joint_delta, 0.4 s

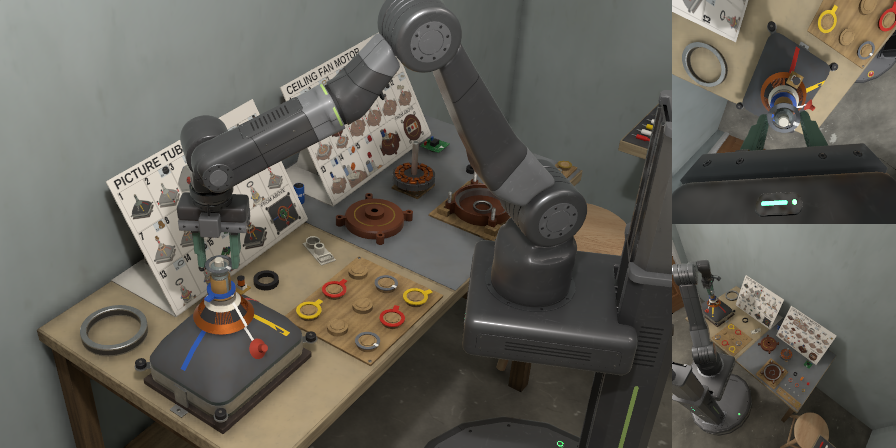R joints -28 42 70 0 68 111, 590 207 256, 0 0 -100, -99 -12 0, 46. Torso joints 493. Base. Camera 152 1361 1198, 16 -80 -58, -98 -20 0

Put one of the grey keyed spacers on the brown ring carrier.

R500524521500454500491 B500500500
